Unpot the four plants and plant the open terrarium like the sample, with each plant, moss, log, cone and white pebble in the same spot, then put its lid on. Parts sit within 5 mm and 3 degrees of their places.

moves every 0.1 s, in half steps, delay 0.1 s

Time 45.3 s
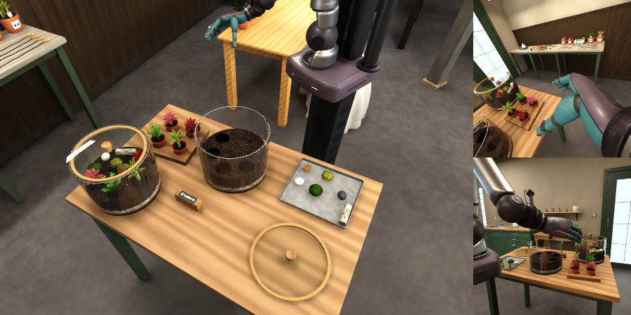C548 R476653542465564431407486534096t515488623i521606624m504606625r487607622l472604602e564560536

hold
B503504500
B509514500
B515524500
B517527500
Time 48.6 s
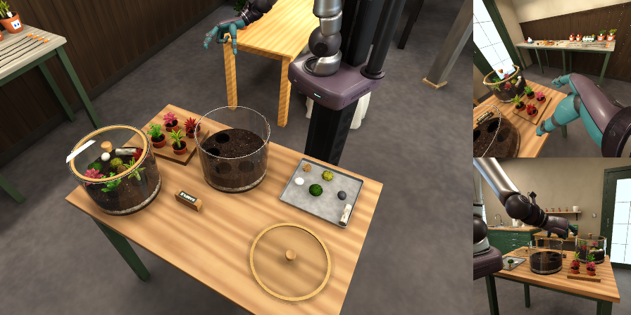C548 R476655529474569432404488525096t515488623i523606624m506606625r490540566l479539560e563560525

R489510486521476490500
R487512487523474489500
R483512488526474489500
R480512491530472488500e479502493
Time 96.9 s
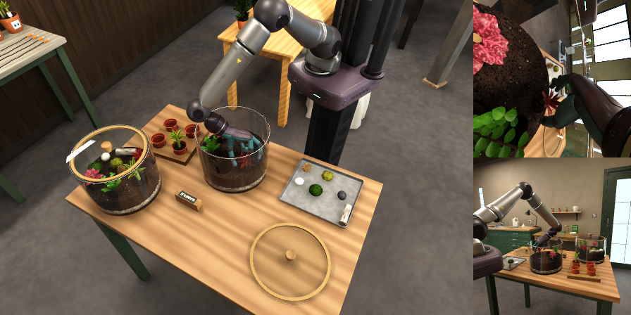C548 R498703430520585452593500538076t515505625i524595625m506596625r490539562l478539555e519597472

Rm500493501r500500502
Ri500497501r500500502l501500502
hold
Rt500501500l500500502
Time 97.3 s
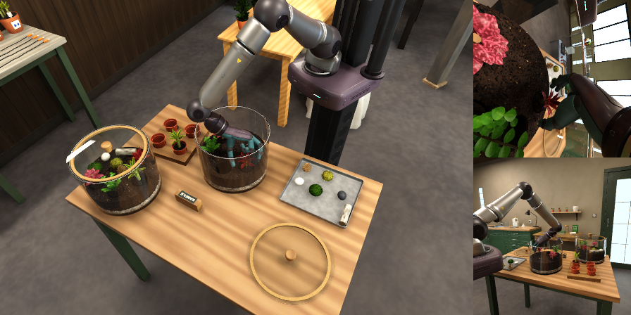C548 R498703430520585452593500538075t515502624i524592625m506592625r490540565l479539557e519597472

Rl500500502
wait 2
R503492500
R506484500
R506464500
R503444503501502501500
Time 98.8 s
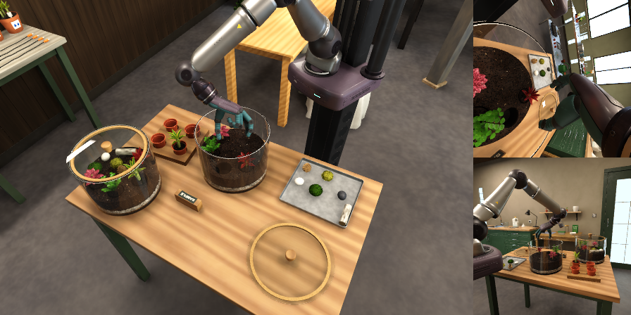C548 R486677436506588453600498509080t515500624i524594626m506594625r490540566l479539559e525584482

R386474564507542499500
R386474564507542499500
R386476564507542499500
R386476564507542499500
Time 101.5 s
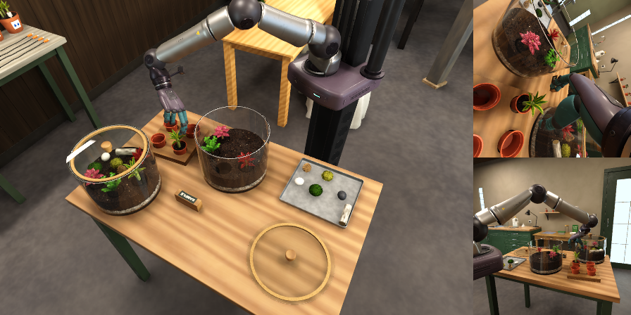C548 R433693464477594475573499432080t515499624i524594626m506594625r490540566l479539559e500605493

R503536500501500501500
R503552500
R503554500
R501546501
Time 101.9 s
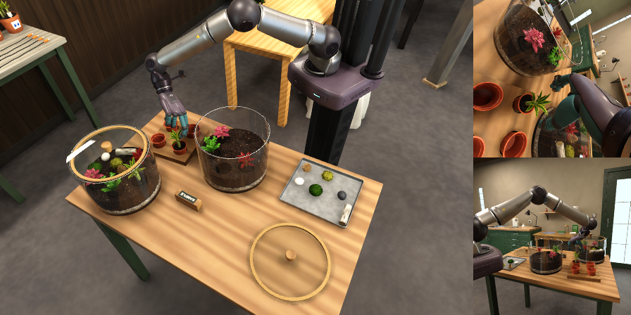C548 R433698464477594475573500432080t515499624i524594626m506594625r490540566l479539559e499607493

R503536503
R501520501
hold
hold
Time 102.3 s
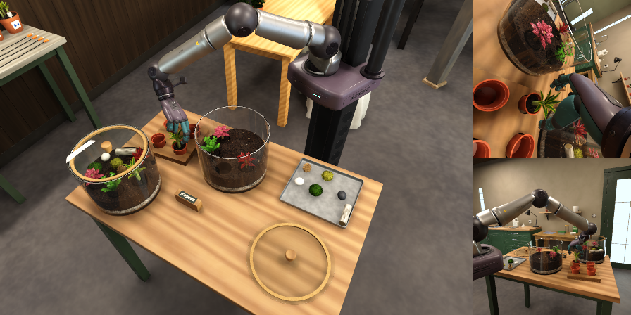C548 R433705464477594476573500432080t515499624i524594626m506594625r490540566l479539559e498611492

Rt500506500i500495500m500494500
Rt500512500i500489500m500488500
Rt500512500m500488500
Rt500511500i500490500m500488500
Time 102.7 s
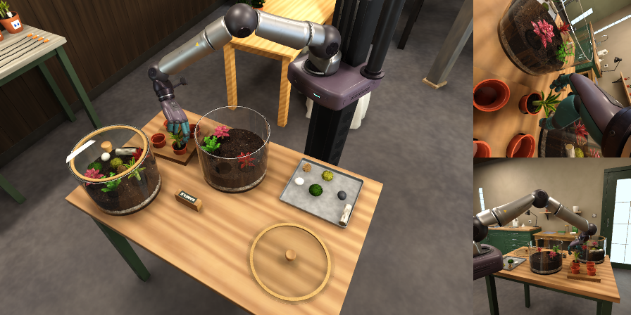C548 R433706464477594475573500432069t515505624i524589626m506588625r490540566l479539559e498611492

Rt500510500i500490500m500495500
Rt500503500i500496500m500495500
Rt500498500m500496500
Rt500502499i500498499m500498499
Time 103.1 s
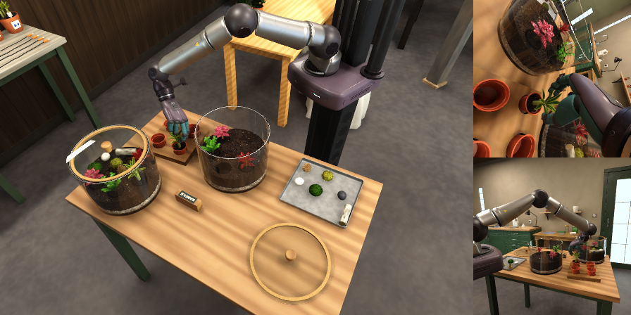C548 R433706464477594475573500432048t515515625i524578626m506578625r490540566l479539559e498611492

Rt500507499i500496499m500497499r500500497l500500498
Rt500509499i500496499m500497499l501500497
Rt500509499i500495499m500495499r500500497
Ri499495500r500500497l501501498
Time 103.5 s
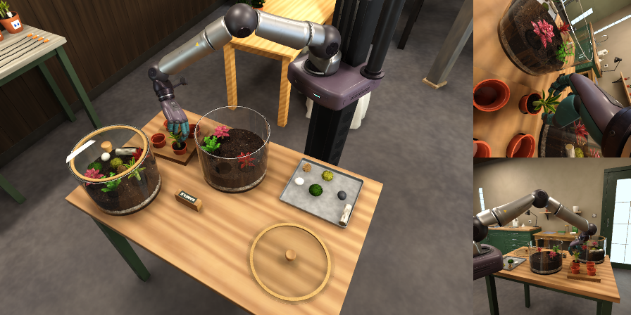C548 R433706464477594476573500432046t515515624i524577625m506576625r490540564l479539558e498611492

Rt500509499r500500497l501500498
Rr500500497l500500498
R503496500r500500497l500500498
R503484500
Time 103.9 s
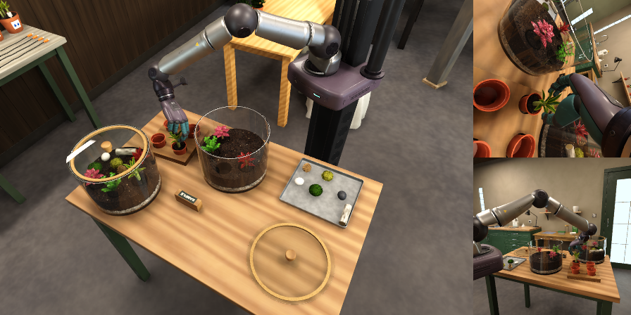C548 R433706464477594476573500432045t515515624i523576625m506576625r490540560l479540555e498611492

R501466501r500501497l500501498
R501444501e513470510
R501430501
R501428501r499501499l500501499
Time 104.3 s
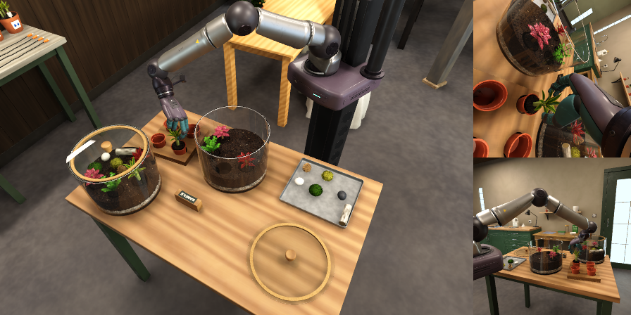C548 R433701464477594476573500432045t515516624i523576625m506575625r491541557l479541552e499609492

R501438501
R501460501
Rr500502499
hold
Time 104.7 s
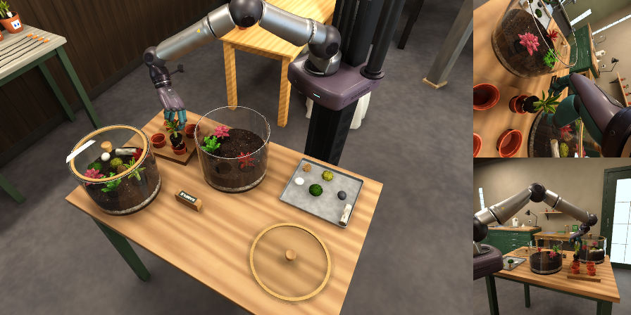C548 R433691464476594475573500432045t515516624i523576625m506575625r490542556l478542551e501603494

hold
R503476500
R503452500
R503422500500498500500
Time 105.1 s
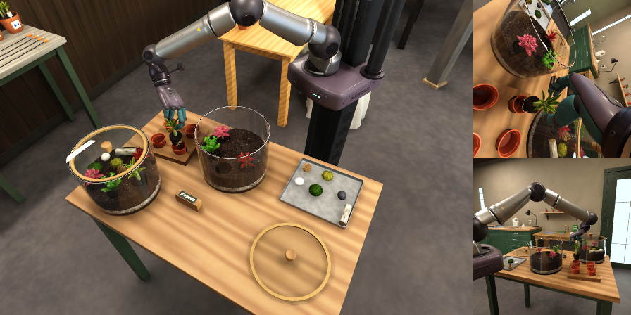C548 R433689464477594476573500432045t515516624i523576625m506575625r490543556l478542551e502603494

R503404500500494500500
R506394497500490500500
R511390494500486500500
R523394486501482499500
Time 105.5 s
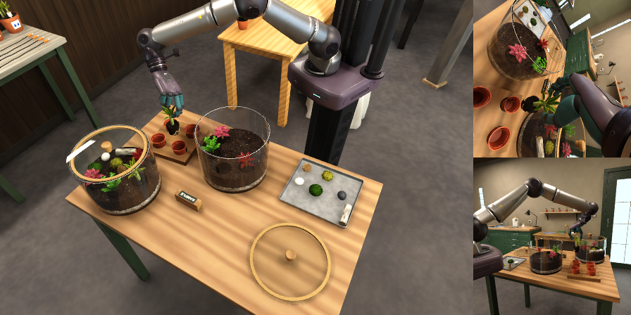C548 R433673463477594475575500434045t515516624i523576625m506575625r490543556l478542551e505598495

R533398476503478500500
R547408465503476500500
R560420455503476500500
R573440446501478499500
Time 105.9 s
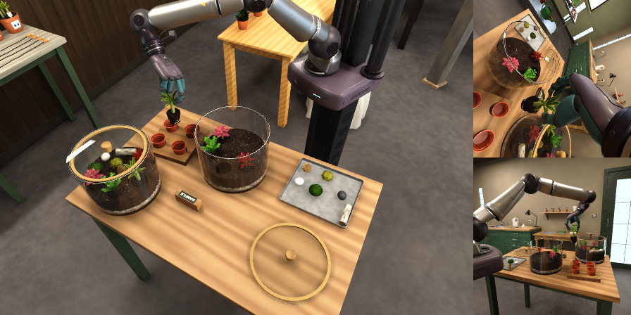C548 R439656459481594473583501444045t515516624i523576625m506575625r490543556l478542551e509593494

R581456440503478497500
R586474436501480499500
R587484435501482499500e550466479
R587496435501482499500
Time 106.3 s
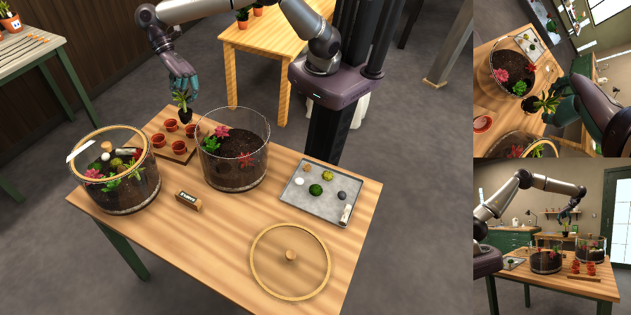C548 R452649449485595472589501455045t515516624i523576625m506575625r490543556l478542551e517586489

R587506435501482499500
R586522436501480499500
R581536440501480499500
R573554446503478500500
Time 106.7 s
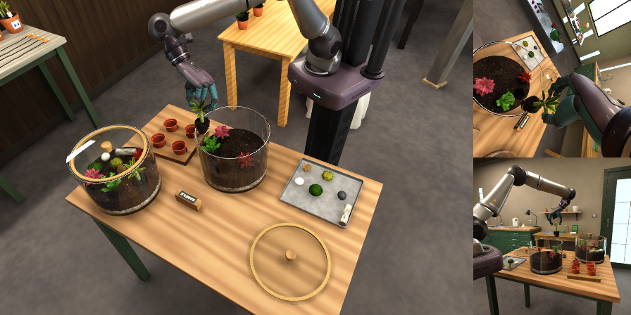C548 R467651437488595472594501465045t515516624i523576625m506575625r490543556l478542551e526581486

R561570454503478500500
R547586465501478499500
R534598478501478499500
R520602489501482499500
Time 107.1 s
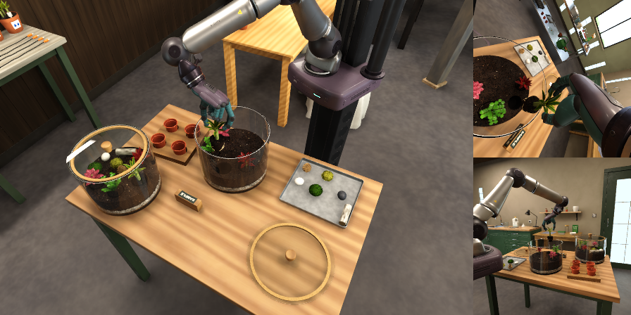C548 R477663429492596472597501478045t515516624i523576625m506575625r490543556l478542551e529582480

R513598496501486499500
R506580500500492500500
R503560503
R500534503
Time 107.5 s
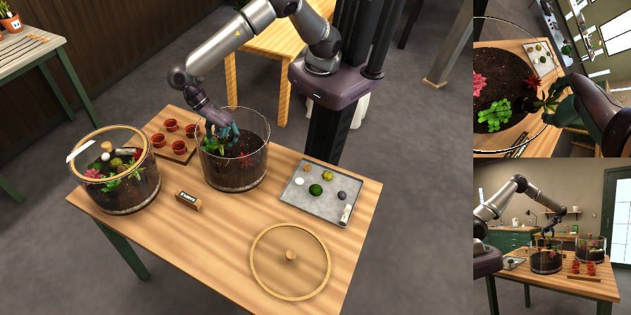C548 R479680428495596472599501486045t515516624i523576625m506575625r490543556l478542551e525589475

hold
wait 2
Rt499509499i501496499m499496500
hold
hold
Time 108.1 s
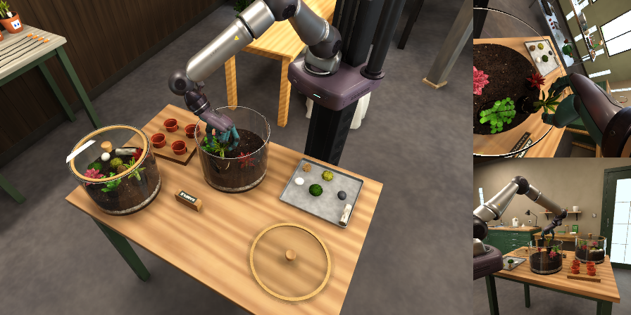C548 R479683428495596472599501486045t515516624i523576625m506575625r490543556l478542551e524590474

hold
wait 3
R501508504501500499500
R504520504503500500500
R504534504
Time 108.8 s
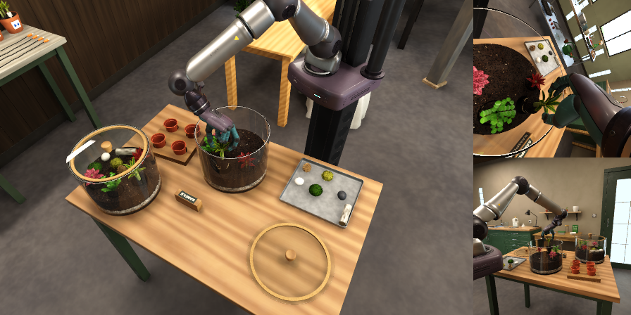C548 R479683428495596473599501486045t515516624i524576625m506575625r490543556l478542551e524590474

R503540503
R501542504
R500542503
R500534503
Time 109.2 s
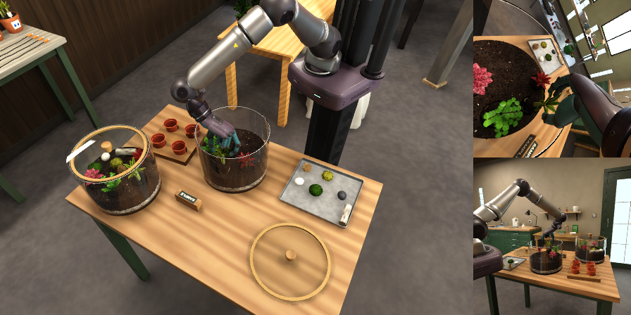C548 R479690428495596474599501486045t515516624i524576625m506575625r490543556l478542551e523593472

R501528501t500507500i500497500m500497500
Rt500502500i500499500m500499500
Rt500499500i500501500m500501500
R501500504t500497500i500503500m500504500
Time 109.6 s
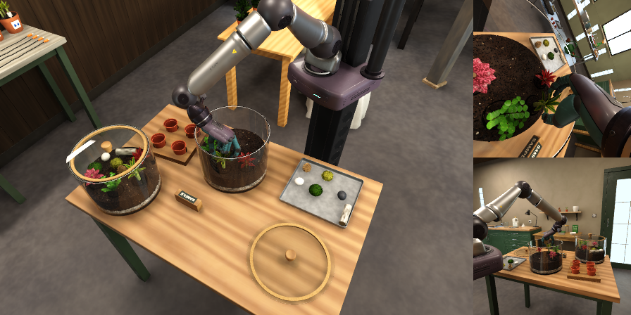C548 R479695428495596473599501486046t515515624i524576625m506575625r490543556l478542551e521596471

Rt500495500i500505500m500506500
Rt500485500i500515500m500517500r500498504l500499502
R500498503t500488500i500513500m500513500r500499503l501498505
Rt500493500i500508500r500498507l500499504
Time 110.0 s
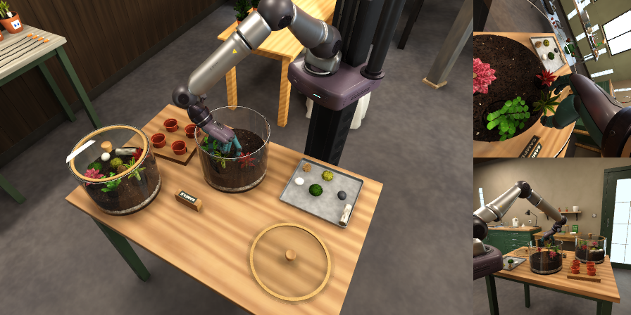C548 R480695428495596473599501486067t515505625i524587625m506587625r490542558l478541553e521596471

Rr500500504
Rr500500504l500500502
Rt500501500i499500500r500500502
Rr500500502l500500502
Rl500500502
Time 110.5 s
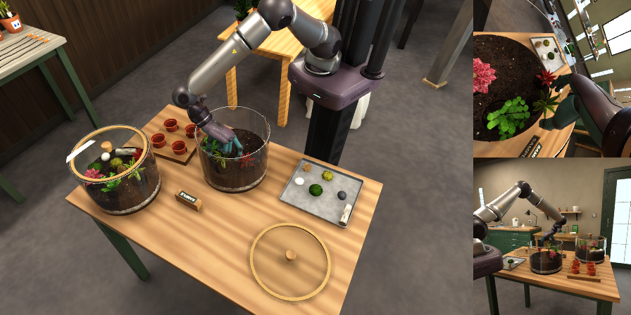C548 R479695428495596473599501486074t515502624i524592625m506591625r490541564l478540557e521596471

Rr500499502
hold
Rl501499501
R501494501
R500476503e500492508
R500452503e505480514
R500426503
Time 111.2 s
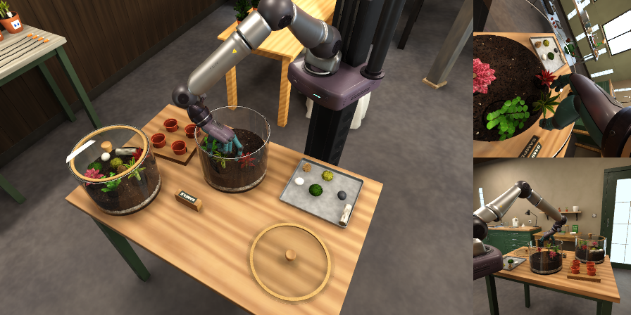C548 R480694428495596473599501486074t515502624i523592625m506591625r490540566l479539560e521595472

R501410501
R501416501
R501434501
R501462504
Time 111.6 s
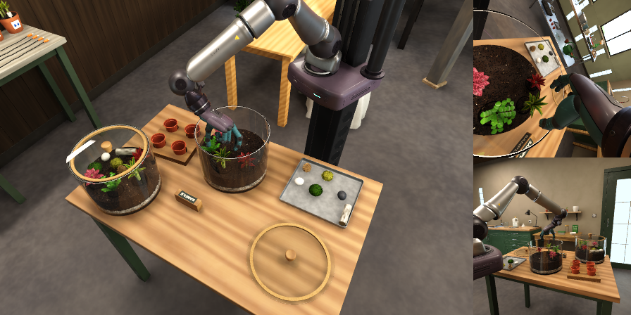C548 R479681428495596473599501486074t515502624i523592625m506591625r490540566l479539560e525589475

hold
hold
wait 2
Rt500498500i499502500m500495499
Rt501494500i497507500m499475491
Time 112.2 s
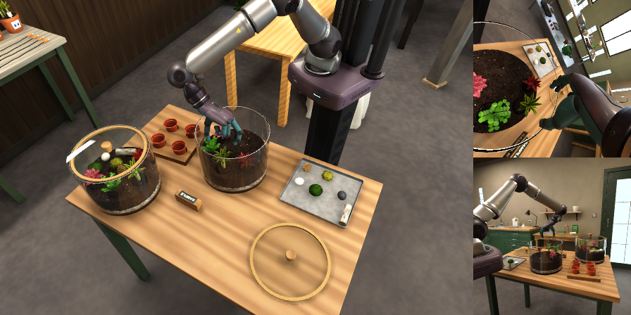C548 R479676428495596473599501486074t515502624i523592625m506591625r490540566l479539560e526588476

Rt501489499i494511499m499460473
Rt500488499i493511499m500462458
Rm501478465
Rm501493478
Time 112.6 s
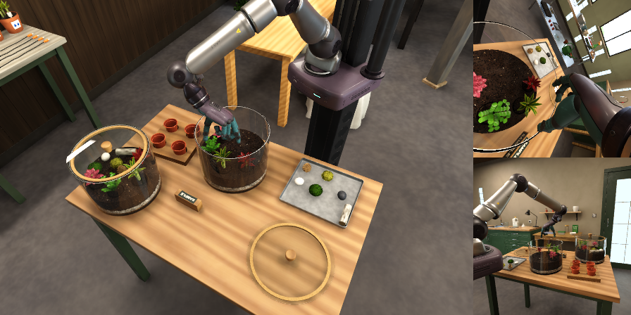C548 R479676428495596473599501486070t515492624i518603625m505551598r490540566l479539560e526588476

Rm501498491
Rm500500495
hold
Rm500500499
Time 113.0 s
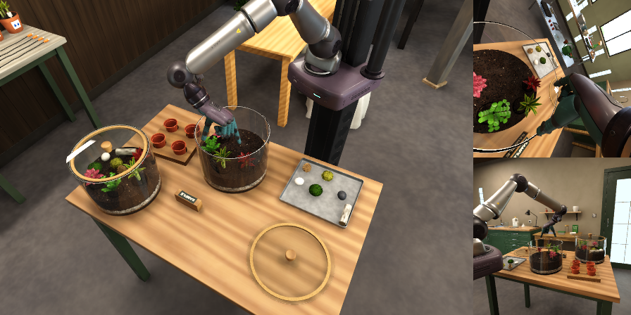C548 R479676428495596473599501486071t515488623i515604624m506544575r490540566l479539560e526588476

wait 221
R501494501
R504478501503506497500
R513458499506514494500t500510501i499495501
R538448496509524492500t500516501i499488501
R568452490510530490500t500515501i500488501
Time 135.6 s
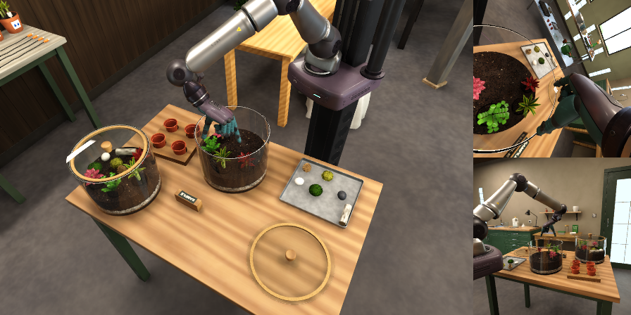C548 R480673428496597475598500483068t515490624i515602625m506544574r490540566l479539560e527587476

R599472484511532489500t500513500i500492499
R618492480513534487500t500507500i500492499
R626508480513534487500t500502500i500497500
R629514480513532487500t500507500i500496500m500500499r500500499l500500499
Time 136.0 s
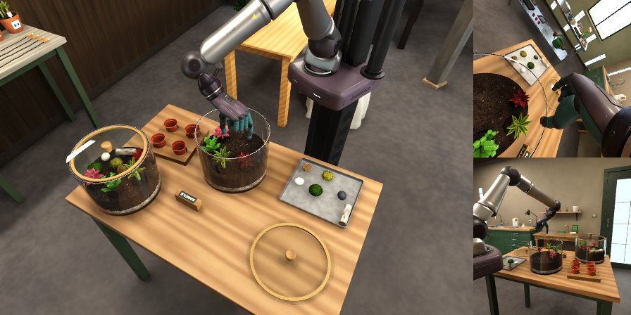C548 R494668425498598482594496465043t515508624i515588625m506544574r490540566l479539560e537579478

R629514480511532489500t500503500i500496500m500499500r499500500l501500500
R629514480511532489500m500500499l500500499
R629516480511534489500m500500501r500500501l500500501
R628522482514534489500t500504500i500496500m500500499r501500500l500501500
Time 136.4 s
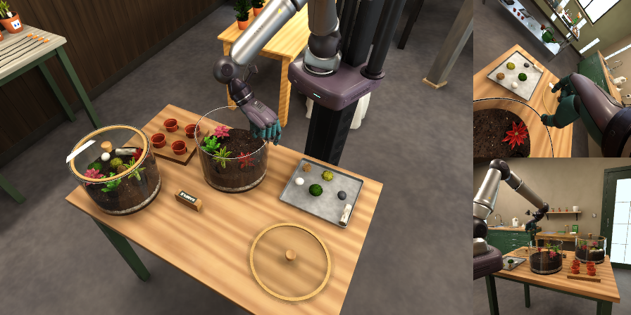C548 R516671422502599490585493447036t515512624i515583625m506543574r490540566l479539559e549572481

R623532480513534487500t500499500i501500500m500500501l500500501
R619542482513536487500t500499500i500501500
R609556483513538487500
R601566486514540486500r499500500
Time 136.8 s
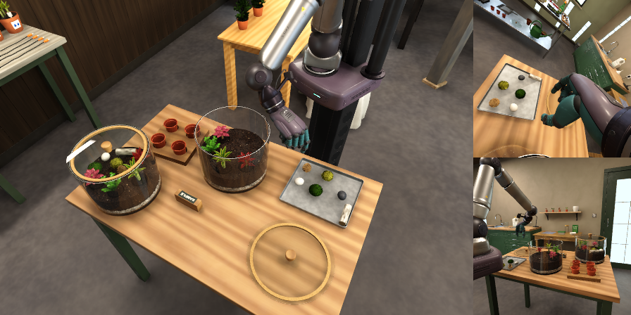C548 R538676418507600497571493430035t515512624i515582625m506543575r491540566l479539560e558569483

R584582488514540486500
R569594491514540486500
R554608492516540487500
R542616495514538489500
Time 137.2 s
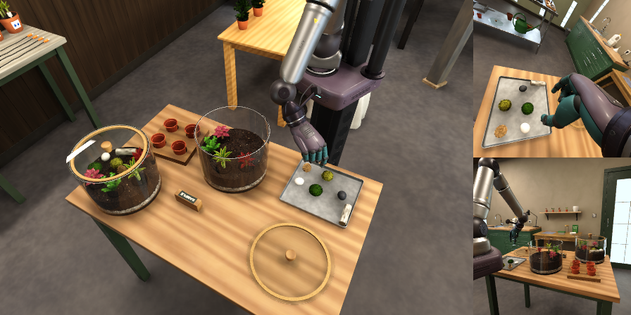C548 R554689415515599503553494415036t515512624i515582625m506543575r490540566l478539560e561571478

R527618499511536489500
R516612502510530490500
R506592503507520493500
R501566501503510497500
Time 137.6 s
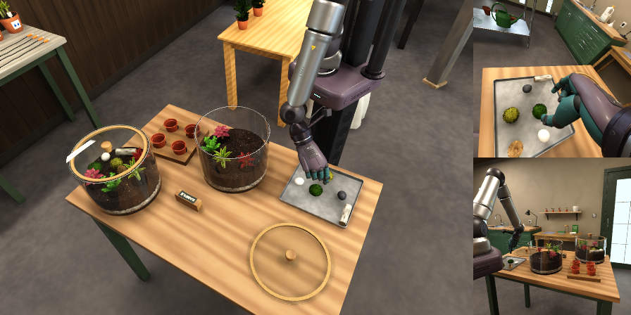C548 R560709415524597507533499406036t515512624i515582625m506543575r490540566l478539560e557580466

R501536501
hold
R500502503
hold
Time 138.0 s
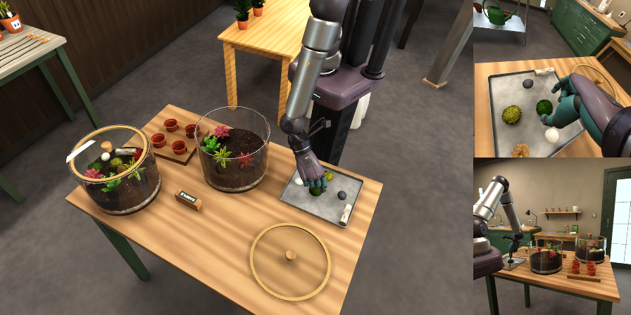C548 R560718414525596508529500404036t515512624i515582625m506543575r490540566l478539560e554586460

hold
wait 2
R500514503
R500532503
R500546503
